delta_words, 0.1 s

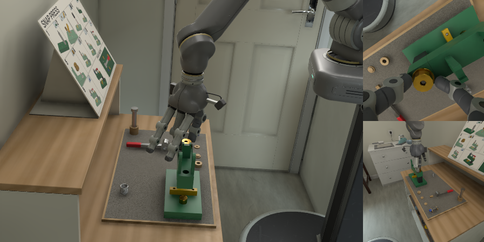R 60 626 1097, 0 100 0, -57 0 -82, 34, tips 0 -30 176, 30 124 157, 0 28 178, -30 124 157. Camera 1546, 3 46 89, 100 -7 0

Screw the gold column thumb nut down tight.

R right 0 tipaway 0 close 1t500502500i500500500m500498500r500500500
